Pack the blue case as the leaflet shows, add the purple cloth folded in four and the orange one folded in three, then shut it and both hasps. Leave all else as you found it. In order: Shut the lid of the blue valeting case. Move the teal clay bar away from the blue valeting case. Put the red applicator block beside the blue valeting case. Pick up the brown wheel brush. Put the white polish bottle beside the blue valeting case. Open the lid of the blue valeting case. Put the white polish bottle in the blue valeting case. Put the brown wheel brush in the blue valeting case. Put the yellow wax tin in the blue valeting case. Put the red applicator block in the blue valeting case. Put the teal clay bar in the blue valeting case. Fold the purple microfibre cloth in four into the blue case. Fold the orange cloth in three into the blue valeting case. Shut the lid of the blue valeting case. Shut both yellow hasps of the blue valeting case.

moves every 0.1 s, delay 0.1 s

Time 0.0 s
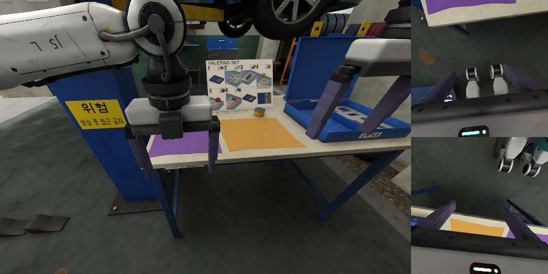C537 R576545313500600500401500488128e616490251 L486565302500600500599500513128e414510282

hold
R500498500 L500498500
R500494500e500494500 L500494500e500494500
R500488500e500487500 L500488500e500487500
R500483500e500482500 L500483500e500482500
R500479500e500480500 L500478500e500480500
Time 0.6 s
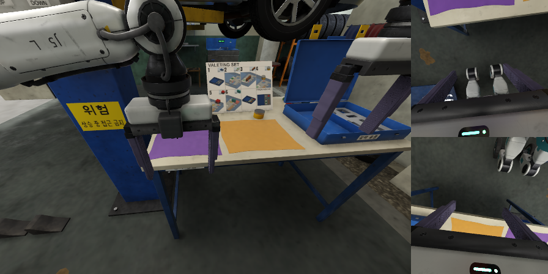C537 R576544314500600500401500488128e616491251 L486565302500600500599500513128e414511282

R500474500e499478500 L500474500e501477499
R500476500e499478500 L500477500e501478500
R500478500e499479500 L500479500e500479500
R500481500e500480500 L500481500e500481500
R500481500e500481500 L500481500e500481500
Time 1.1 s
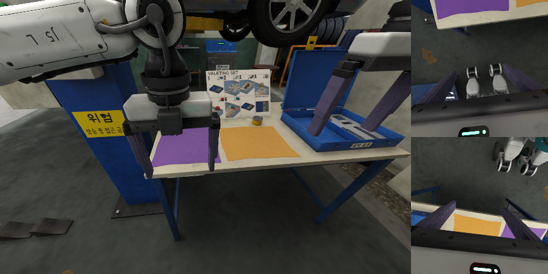C537 R576543314500600500401500488128e615491251 L486563302500600500599500513128e414510282

R500482500e501481500 L500482500e500481500
R500481500e501480500 L500481500e500480500
R500479500e500479500 L500478500e500479500
R500479500e500479500 L500478500e500479500
R500479500e500479500 L500479500e500479500
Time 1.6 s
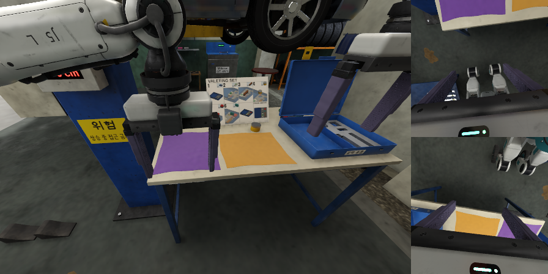C537 R576543314500600500401500488128e616491251 L486563302500600500599500513128e414510282

R500481500e500480500 L500481500e500480500
R500481500e500481500 L500482500e500481500
R500481500e500481500 L500481500e500481500
R500481500e500481500 L500481500e500481500
R500483500e501482500 L500483500e500482500
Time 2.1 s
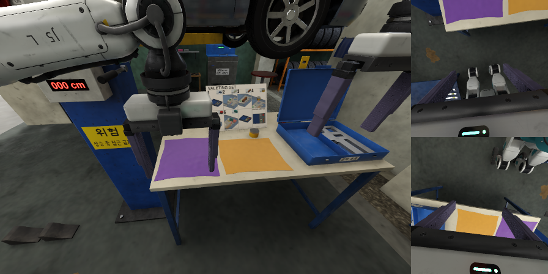C537 R576543314500600500401500488128e616491251 L486563302500600500599500513128e414510282

R500487500e502483500 L500487500e499484501
R500493500e502489500 L500493500e499490501
hold
hold
L500499500
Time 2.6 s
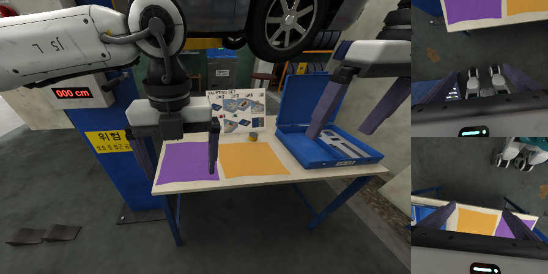C537 R576545314500600500401500488128e616491251 L486565302500600500599500513128e414510282

hold
hold
L483500498500495500500
L464501496500490500500
L450503494500487500500
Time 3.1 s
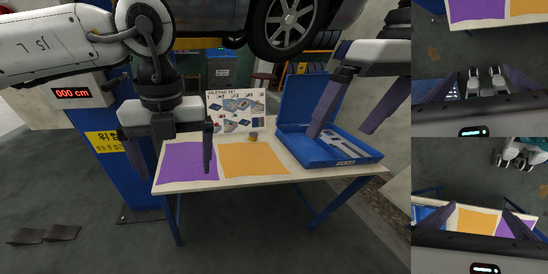C537 R576545314500600500401500488128e616491251 L480565301500600500598500518128e411510281

L443503493500484500500
L441503493500483500500e453507467
L441503493499483500500e457508464
L440503493499484501500e461511462
L440503493500484501500e466513461
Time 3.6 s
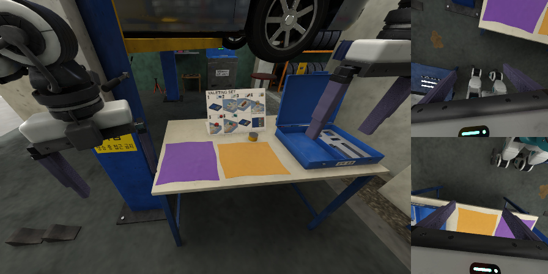C537 R576545314500600500401500488128e616491252 L449567298501600500588499547128e386515265

L440503493500483501500e469514459
L440503493500483501500
L440502494499484501500
L442503494499484501500
L448503494500485501500
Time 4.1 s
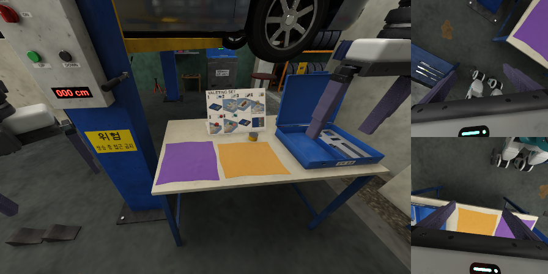C537 R576545314500600500401500488128e616491251 L415569294501600500569500573128e369524242

L455502495500487501500
L466501497500491501500
L477501498500494501500
L488500499
L496500500500499500500
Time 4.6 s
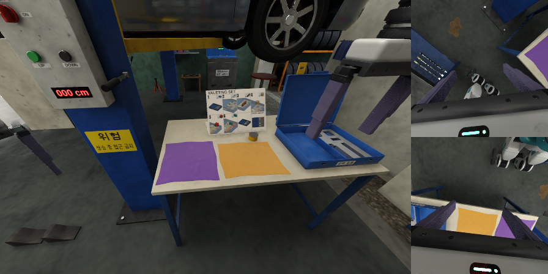C537 R576545314500600500401500488128e616490251 L395570292500600500554500584128e364530229

hold
hold
hold
B500500497
B500500490
B500500483
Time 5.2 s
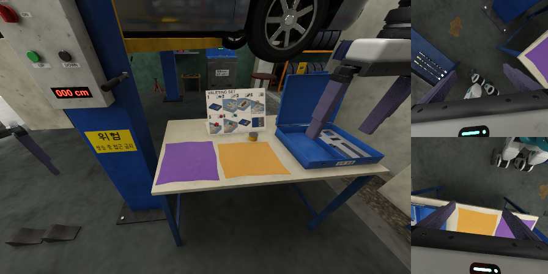C537 R576545314500600500401500488128e616490251 L395570292500600500554500584128e364530229

B500500477
B500500471
L501500501 B500500464
R501500499 B500500458
B500500453
